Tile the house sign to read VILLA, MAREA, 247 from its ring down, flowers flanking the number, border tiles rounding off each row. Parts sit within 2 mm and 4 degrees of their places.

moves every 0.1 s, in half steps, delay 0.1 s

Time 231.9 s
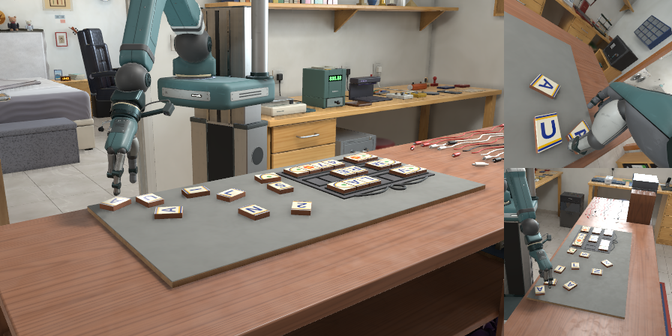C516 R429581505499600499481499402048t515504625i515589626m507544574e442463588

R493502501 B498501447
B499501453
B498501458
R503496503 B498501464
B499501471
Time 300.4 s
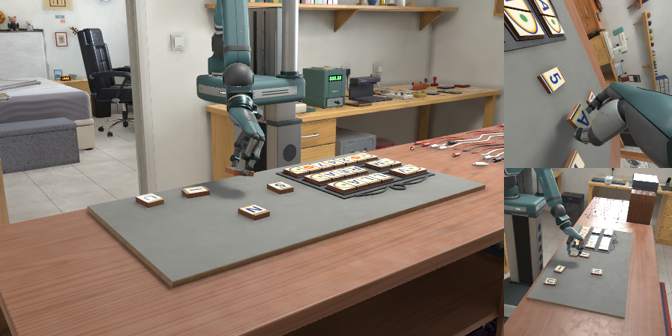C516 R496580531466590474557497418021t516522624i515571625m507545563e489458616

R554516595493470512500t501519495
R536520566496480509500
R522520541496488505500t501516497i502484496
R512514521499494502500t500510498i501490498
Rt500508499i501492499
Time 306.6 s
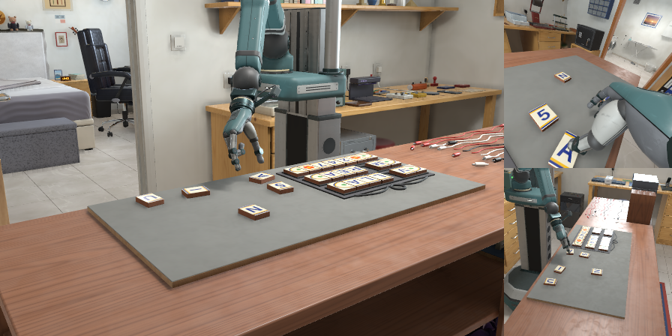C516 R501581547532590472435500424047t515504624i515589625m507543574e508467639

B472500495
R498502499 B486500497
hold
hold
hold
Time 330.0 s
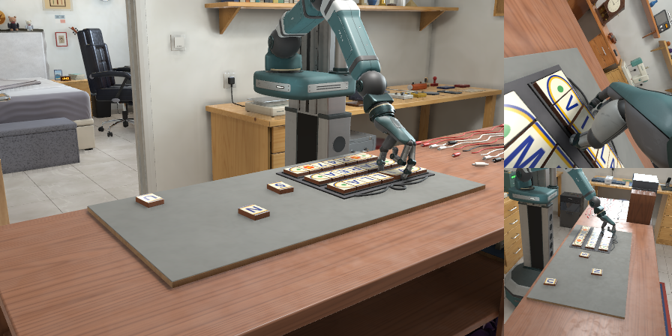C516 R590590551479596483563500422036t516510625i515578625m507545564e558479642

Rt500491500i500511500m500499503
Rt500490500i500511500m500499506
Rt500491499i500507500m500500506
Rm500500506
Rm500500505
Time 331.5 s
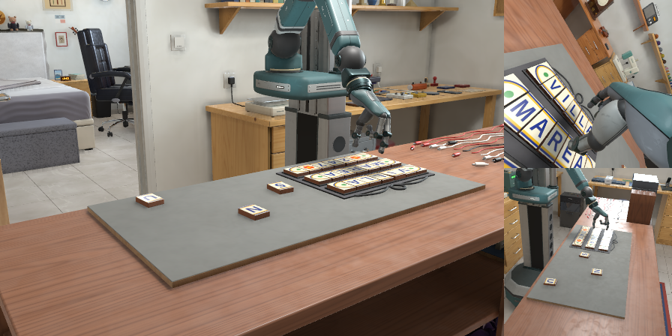C516 R572572558478596484556499417048t515504624i515590625m507544574e550463650

R447470523502508501500
R468486513
R485494505
hold
hold
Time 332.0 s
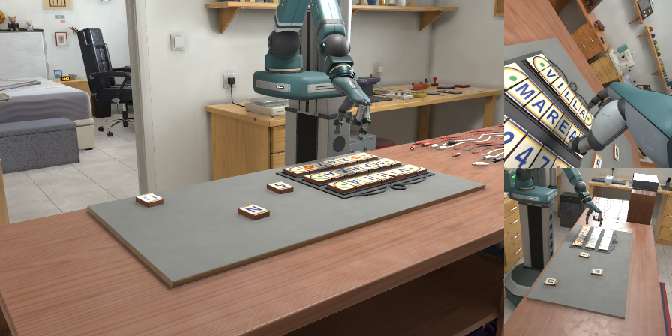C516 R563566562477596486552500414048t515504624i515590625m507544574e544455656

hold
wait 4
R522512488498498499500
R548526476496496495500
R572546466494494494500
R586560463493494493500
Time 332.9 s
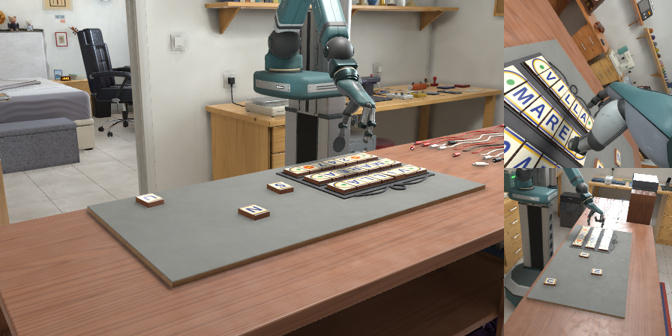C516 R568569560478596485553498415048t515504624i515590625m507544574e546458653

R585564467493494493500
R577560473493494493500
R557548482494496494500
R535532489495498497500
R518516497497498498500
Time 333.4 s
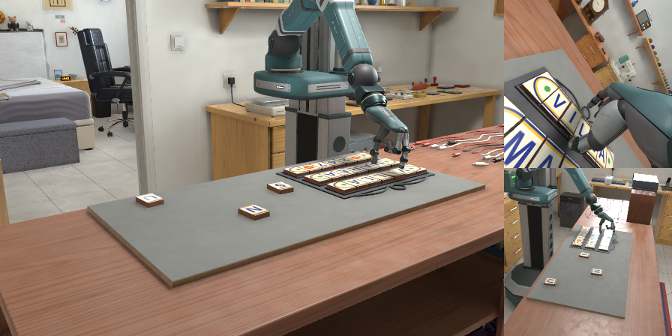C516 R587584551485597479557491418048t515504624i515590625m507544574e555473644

R507504500
hold
hold
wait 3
R499510502504500500500
R500518504508500503500
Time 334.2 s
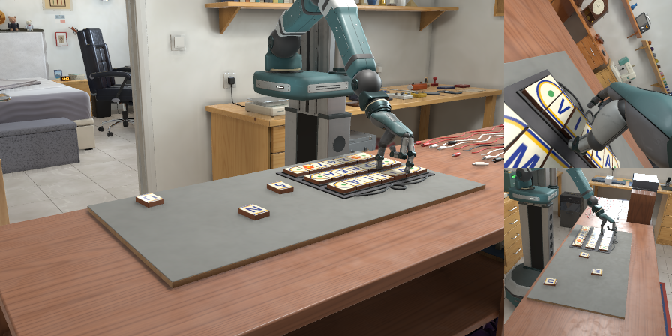C516 R589586551486596478557490419048t515504624i515590625m507544574e557475644

R498520503506500502500
R499514502
hold
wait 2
R500502500500500500500t500513500i500488500
hold
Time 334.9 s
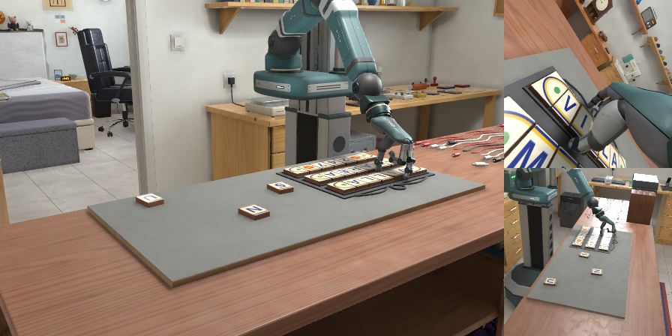C516 R589589551484597481557493418048t515504624i515590625m507544574e557478643

Rt500513500i500488500
Rt501501500i501499500
Rt501507500i501494500m500500498
Rt502515499i502486498m500500497
Rt502520498i502481497
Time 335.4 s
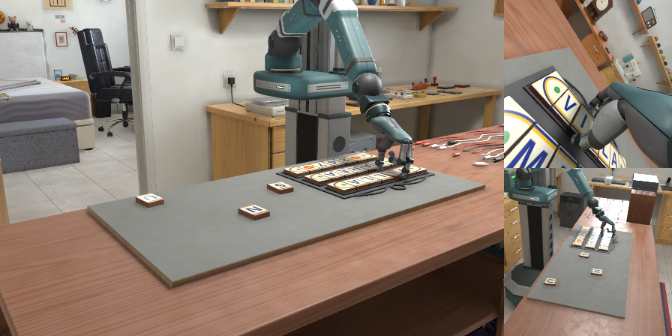C516 R589589551484597481557494418036t514511624i515580625m507544574e557478642

Rt502520497m500500497
Rt502523497i501481497m500500497
Rm500500497
Rm500500497
Ri502481496m500500497
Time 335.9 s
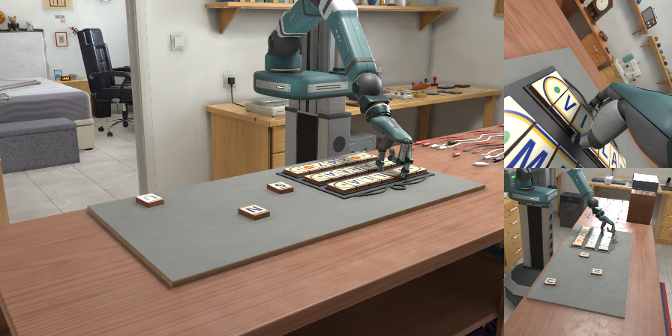C516 R589589552484597482557494418033t514513624i515578625m507544569e557478643

R501500498
R503494499m500500497
R503486499
R500476500m500500497
R499476502502500501500
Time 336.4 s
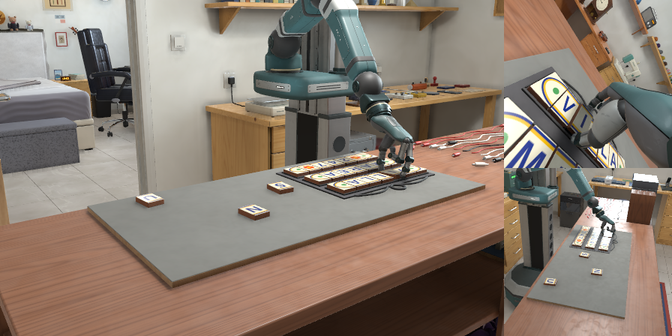C516 R589588551484597481557494418033t514513625i515578625m507544565e557477643

R498486503508500503500
R501498503511502502500m500501499
R501500503509502501500
hold
R499500502502500501500
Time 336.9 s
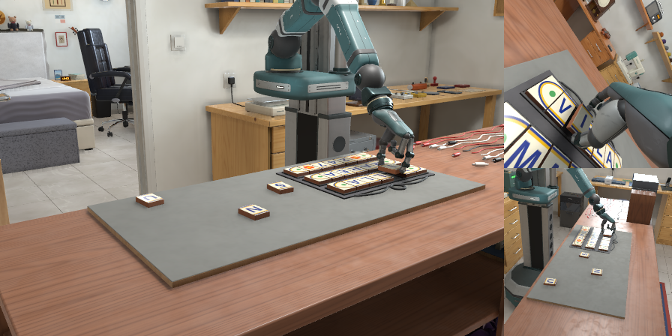C516 R589585552483598487557498418033t514513625i515578625m507544563e557475644

hold
hold
hold
Rt502518498i501484498
Rt503515498i501487498
Rt502513499i500489499
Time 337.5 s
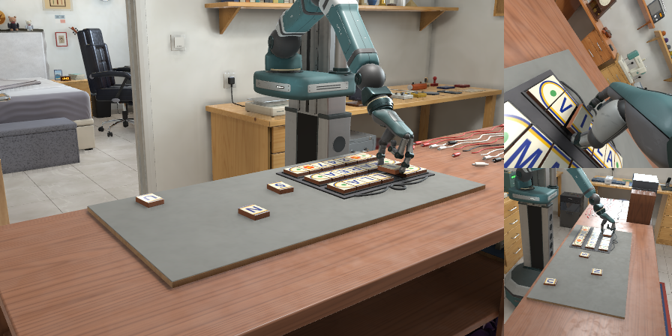C516 R589585552483598488557500418034t515513625i515578625m507545563e557476644

Rt501511499i500490499
Rt500510499
Rt500509499i501491499
R500500500
R499502497499498502500t500508499i502492499
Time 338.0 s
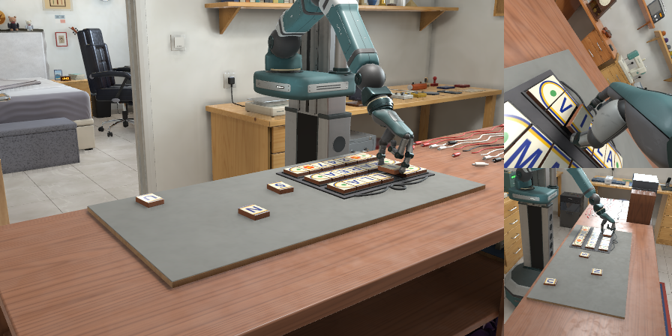C516 R589585552483598488557500418034t516513625i514579625m507545563e557476644

R500506493498496503500i501492499
R499512494498496503500t499508499m500500501
R498518499
R500516500
R500512500i501493499
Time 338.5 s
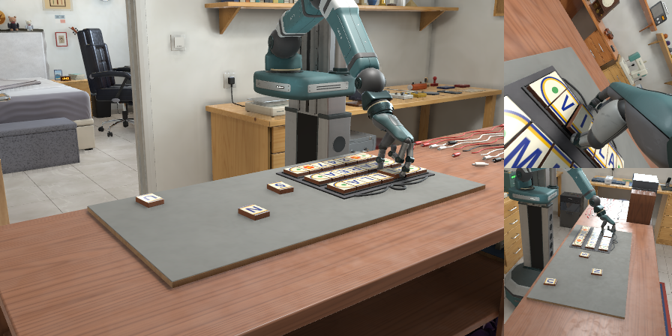C516 R589588551481597486559500419035t515512624i515579625m507545563e557478642

R502508501
hold
Ri501493500
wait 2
R500504500
R500506500
hold
R500506500
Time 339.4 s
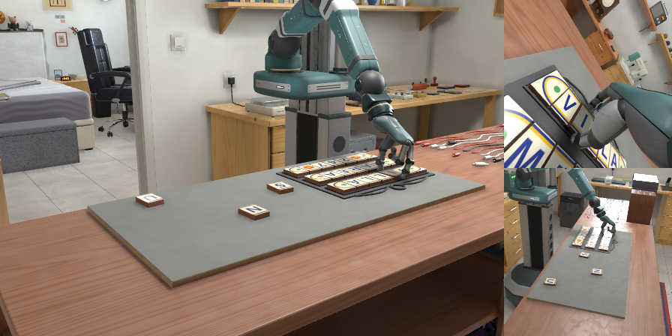C516 R589589551482597486559500419035t515512624i515579625m507545564e557479642

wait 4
R500504500
hold
hold
R502506501
hold
hold
R500504500
hold
hold
hold
R500506500
hold
hold
R500504500
R500504500499498502500
hold
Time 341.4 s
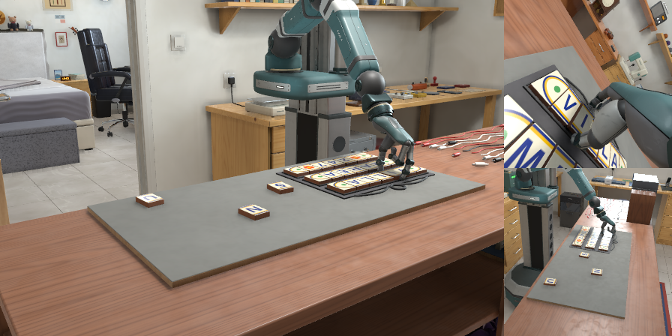C516 R589589551482597486559500419035t515512624i515579625m507545564e557479642

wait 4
Rt499507500m500500501
R500502500i501494500
Rt499506500m500500502
R500502500i501495500
Rm500499502
hold
Rt498505500
Rm500500501
hold
Rm500500501
Rt499504500i500496500
R499502502t500501500i500499500
Rt500499500i500501500m500500499
Rt500497500i500503500
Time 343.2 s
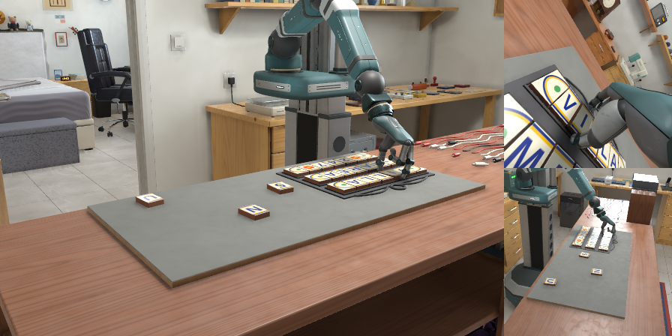C516 R589589551481597485559499420035t515512625i515580626m507544568e557479642

hold
hold
hold
hold
hold
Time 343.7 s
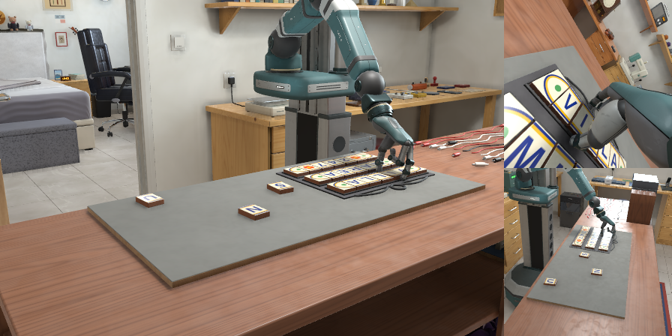C516 R589590551481597486559500420039t515509625i515582626m507544567e557479642

hold
Rt500493500i500506500m500500503
Rm500500505
Rt501495500m500500506
Rt501500500m500500505
Rt500502500
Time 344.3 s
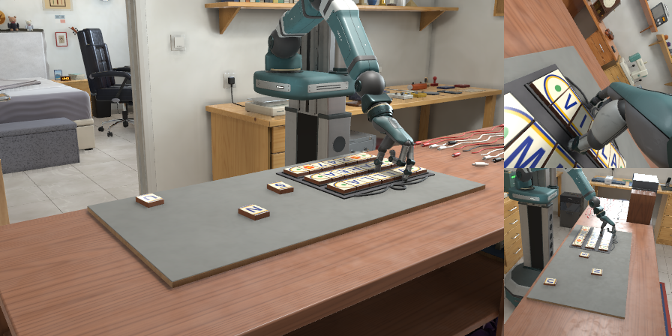C516 R589590551481597486559500420048t515503625i515588626m507544571e557479642

hold
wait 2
R501500498t500504500i500497500
hold
Ri500497500
Rt500499500i500501500
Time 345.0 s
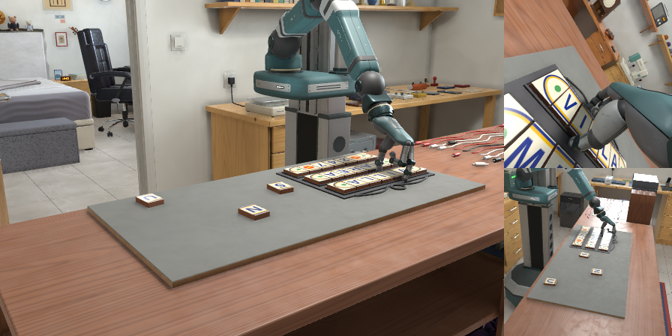C516 R589590551481597486559500420042t515508625i515585626m507544574e557479642

Rt500502500i500498500m500500499
Rm500500497
Rt500503500i500497500
Rt500503500i500497500m500500497
Rt500504500m500500497
Ri500498500
Rt501504500i500498500
Rt501501500i500502500m500500505
hold
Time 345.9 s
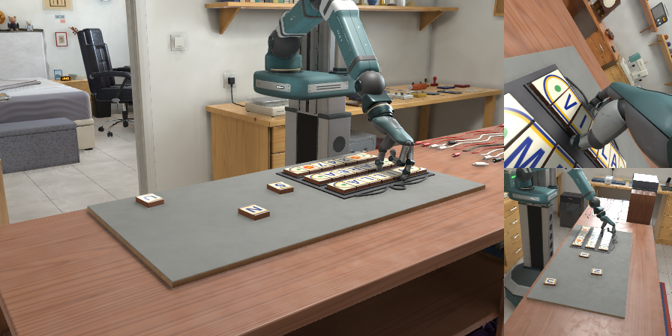C516 R589590551481597486559500420038t515509625i515581626m507544569e557479642

R500498500t500501500
R500496500t500499500i500494500
Rt500501500i500499500
Rt500505500i500496500m500500498
Rt500507500i500497500m500500497
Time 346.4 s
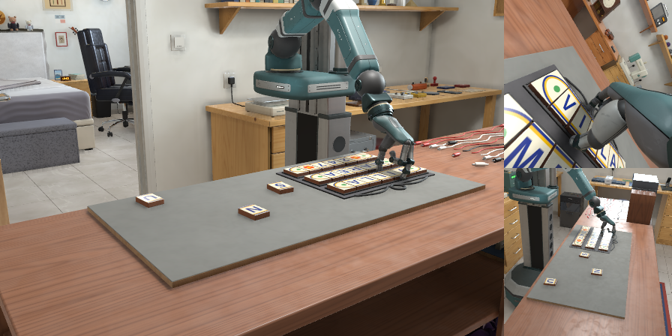C516 R589589551481597485559500420038t515509625i515580626m507544574e557479642

Rt500507499i500496499m500500497
Rt500507499i500496499m500500497
Rt500508499m500500497
Rm500500497
Rm500500497
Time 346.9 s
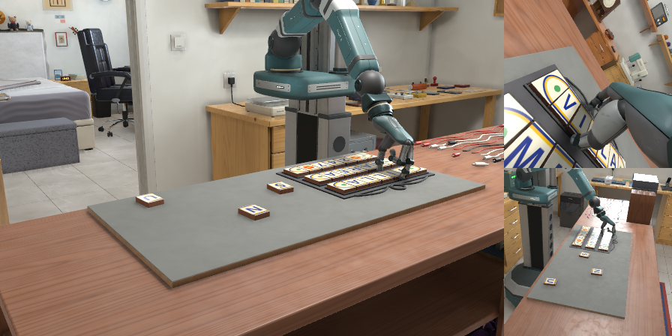C516 R589589551481597486559500420035t515511624i515578625m507544570e557479642

hold
hold
R500496500i501495500m500500499
R501494498t501508500m500501498
R501494498500498500500
R503496499499498502500
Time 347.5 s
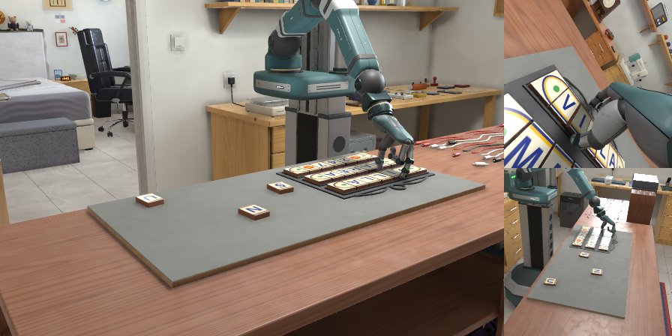C516 R589589551481597486559500420035t515511624i516578625m507544566e557478642

R503498499499498502500
hold
hold
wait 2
R502498497499498502500
R502496497498496503500
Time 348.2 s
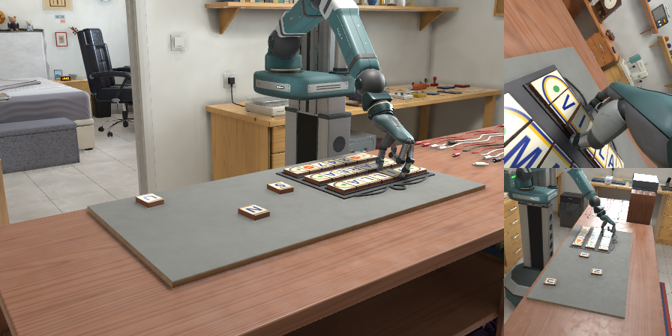C516 R589588551480597485560500420036t516511624i516578626m507545565e557478642

R502496497
Rt499509499
Ri500499500
Ri499498500
hold
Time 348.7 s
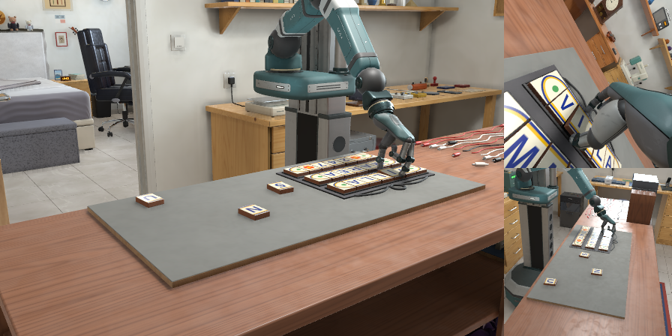C516 R589588551479597484562500421034t516511624i516575625m507545565e557478642

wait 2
R501504498
R503506499t499507500i500501500m500499502
R503508499t499504500i500504500m500499505
R503510499t499501500i500507500m500498508
Ri500507500m500499507
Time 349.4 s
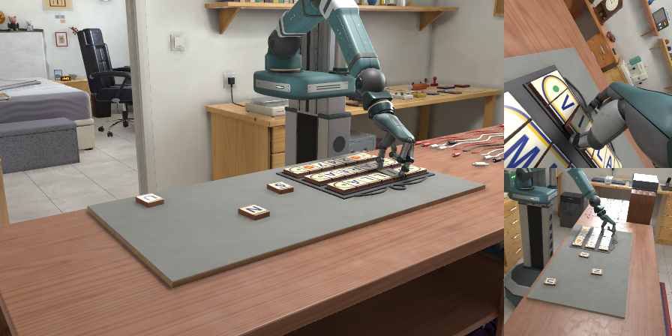C516 R589588551479597484562500421034t516511624i515575625m507544567e557478642

R501506498t499499500i500509500m500500505
Ri500506500
R500502500t499500500i500503500
hold
Rt499498500i500503500
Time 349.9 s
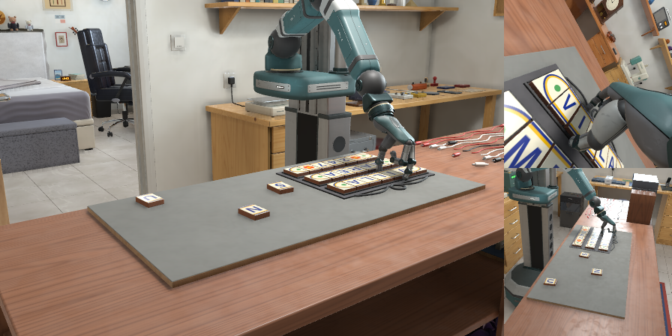C516 R589589551479597484562500421042t516508624i515585625m507543574e557479642

hold
Rt499497500
Rt500499500
hold
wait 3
R500486500t500499500i500501500
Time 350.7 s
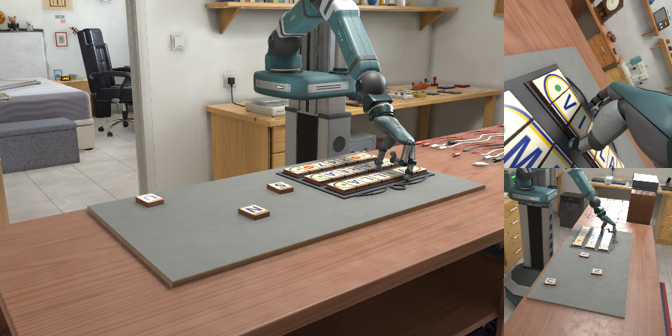C516 R589589551479597484562500421046t515505624i515588625m507543574e557479642

R501472503
R496462514
R490458527500500500500
R486446541
R482436550
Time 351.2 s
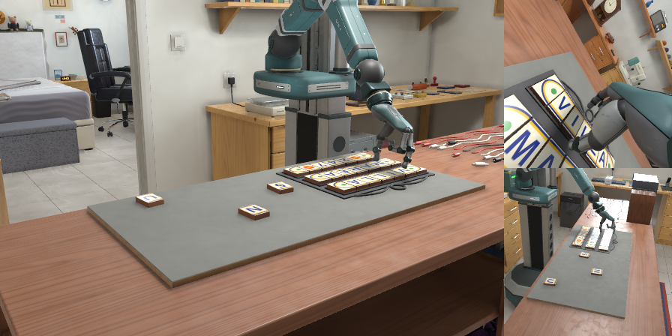C516 R588582553480597484562500421047t515504624i515589625m507543574e556472645

R481434555
R482444550
R486462536
R491476525
hold
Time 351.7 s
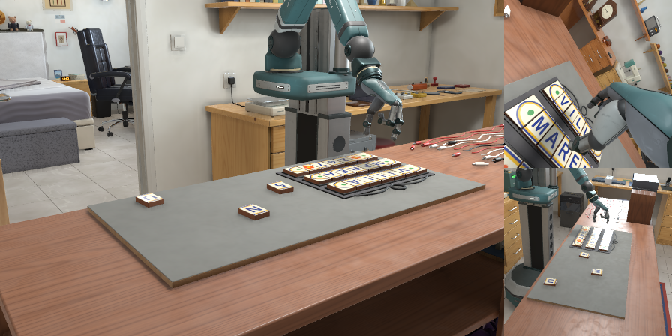C516 R584567566480596483562499421047t515504624i515589625m507543574e553456656

R498496503
hold
hold
hold
hold
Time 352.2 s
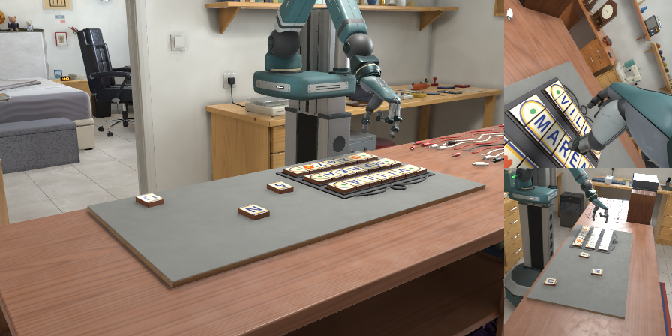C516 R583566567479597484562500421047t515504624i515589625m507543574e552455658

hold
hold
hold
hold
hold
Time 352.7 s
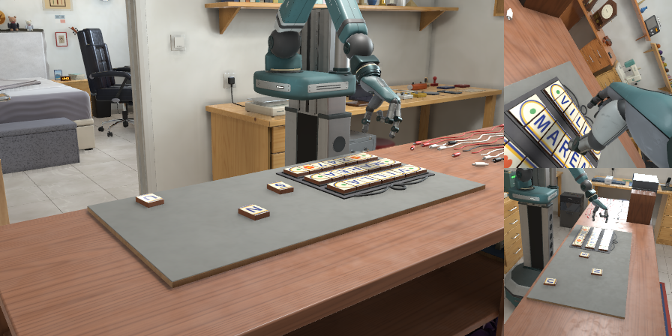C516 R583566567479597484562500421047t515504624i515589625m507543574e552455658

done
